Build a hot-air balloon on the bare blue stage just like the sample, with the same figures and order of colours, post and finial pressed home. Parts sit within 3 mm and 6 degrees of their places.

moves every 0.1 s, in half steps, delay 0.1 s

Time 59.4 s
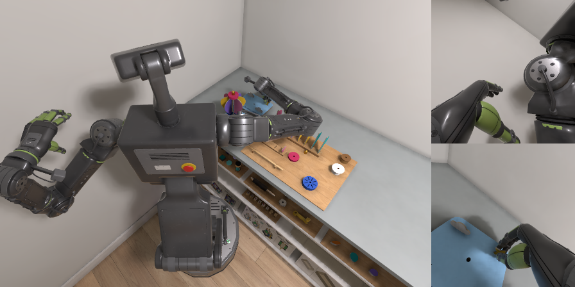C553 R563713485502600504567496574000t515540625i524556626m507555625r490541563l478539557e584662398 L374627360486571569483567428096t515512623i521394624m504394625r487393622l472396602e351677325

hold
hold
hold
R500502500
hold
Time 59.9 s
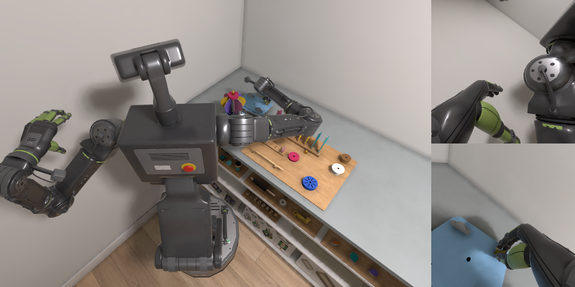C553 R563713485502600504567496574000t515540625i524556626m507555625r490541563l478539557e584662398 L374627360486571569483567428096t515512623i521394624m504394625r487393622l472396602e351677325

hold
Rt500502499m499499499
Rt500501500i500499500m500499500
Rt500499500i500501500m500501500
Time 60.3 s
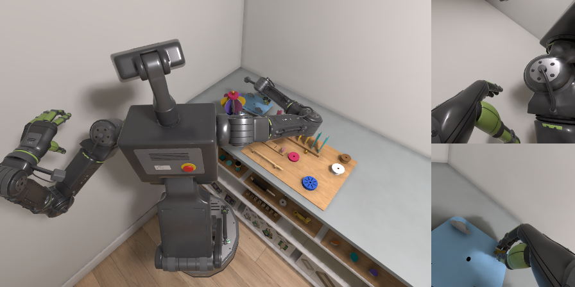C553 R563713485502600504567496574000t515540625i524556626m507555625r490541563l478539557e584662397 L374627360486571569483567428096t515512623i521394624m504394625r487393622l472396602e351677325

Rt500497500i500504500m501503500
Rt500495500i500506500m500506500
Rt500493500i500505500m500506500r500500502l500500501
Rt500495500i500502500m499503500l500500502
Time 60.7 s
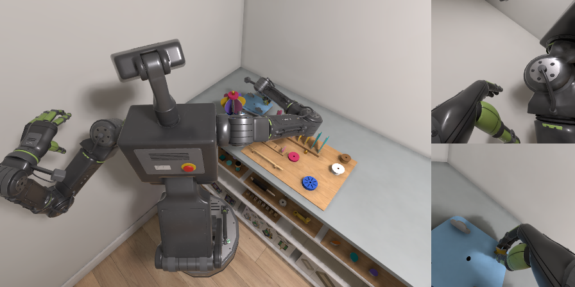C553 R563713485502600504567496574007t515537625i524559626m507558625r490541563l478539557e584662397 L374627360486571569483567428096t515512623i521394624m504394625r487393622l472396602e351677325

Rr500500502
Rm500499500r500500502l501500502
hold
hold
R500474500
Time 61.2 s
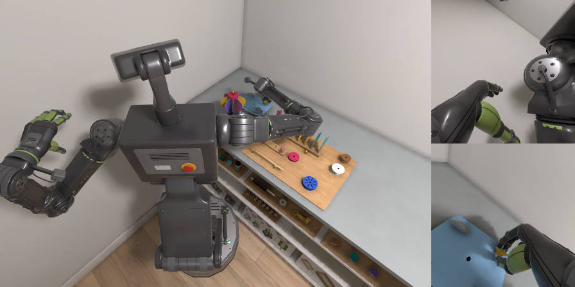C553 R563713485502600504567496574014t515532625i524561626m507561625r490541566l479539559e584662397 L374627360486571569483567428096t515512623i521394624m504394625r487393622l472396602e351677325

R498450498
R498440498
R498446498
R500466500
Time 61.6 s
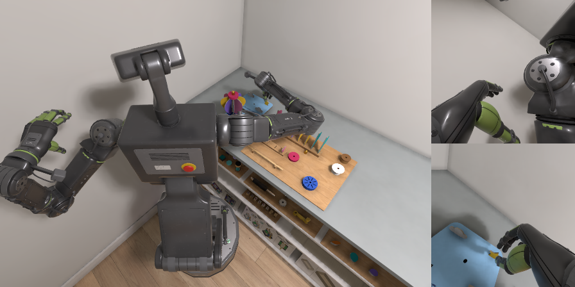C553 R563704484502600504567496574014t515532625i524561626m507561625r490541566l479539560e585660397 L374627360486571569483567428096t515512623i521394624m504394625r487393622l472396602e351677325

hold
hold
hold
Re504486499
Re508468501
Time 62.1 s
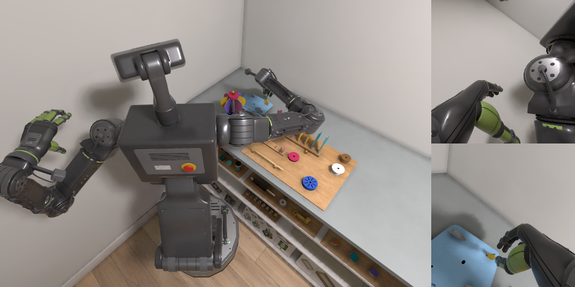C553 R563701484502600504567496574014t515532625i524561626m507561625r490541566l479539560e585658398 L374627360486571569483567428096t515512623i521394624m504394625r487393622l472396602e351677325

Re508462503
Re506466503
Re506466501
Re505464503
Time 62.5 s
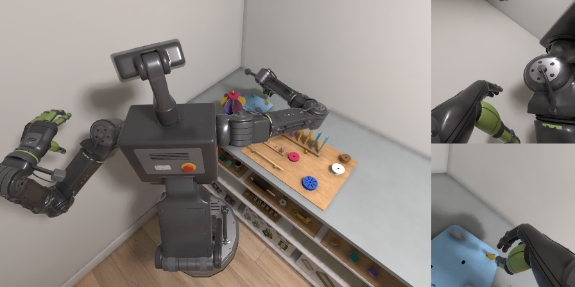C553 R563701484502600504567496574014t515532625i524561626m507561625r490541566l479539560e586651398 L374627360486571569483567428096t515512623i521394624m504394625r487393622l472396602e351678325

Re504468501
Re503470504
Re501470506
Re502472502
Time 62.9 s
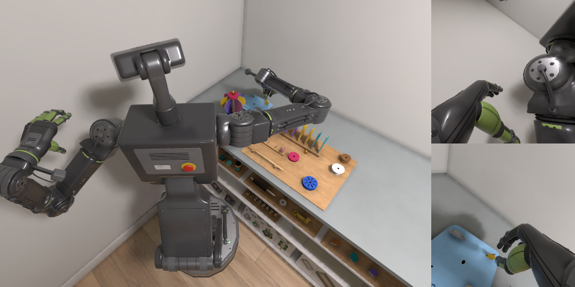C553 R563701484502600504567496574014t515532625i524561626m507561625r490541566l479539560e587644399 L374627360486571569483567428096t515512623i521394624m504394625r487393622l472396602e351678325

Re501472504
R498500502e501470506
Re499466504
Re499466504
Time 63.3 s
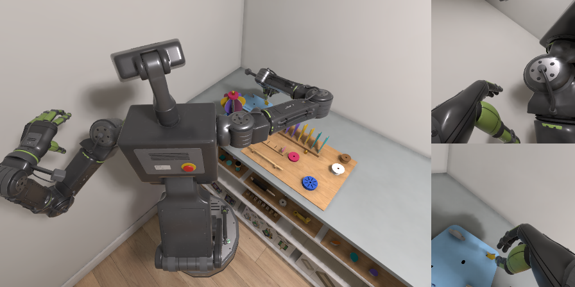C553 R563701484502600504567496574014t515532625i524561626m507561625r490541566l479539560e587638400 L374627360486571569483567428096t515512623i521394624m504394625r487393622l472396602e351677325

R498500500e497462506 Le500502500
Re493448509
R498496502500500500500e493458509
Re493464507
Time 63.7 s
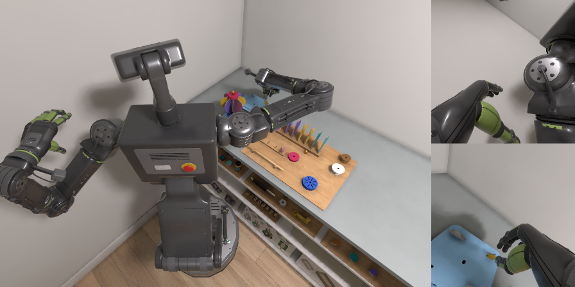C553 R563701484502600505567495574014t515532625i524561626m507561625r490541566l479539560e586631402 L374627360486571569483567428096t515512623i521394624m504394625r487393622l472396602e351678325

Re489460512
Re487462512
Re491470507
R500500500500500500500
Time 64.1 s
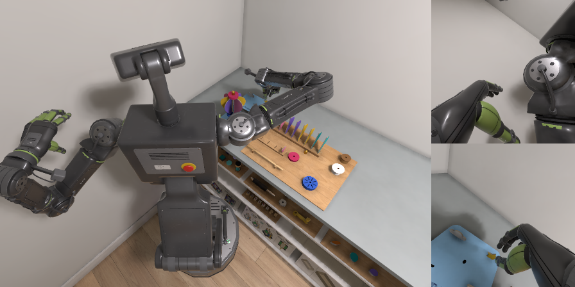C553 R563701484502600504567496574014t515532625i524561626m507561625r490541566l479539560e584623404 L374627360486571569483567428096t515512623i521394624m504394625r487393622l472396602e351677325

hold
hold
hold
R489492481500490500500
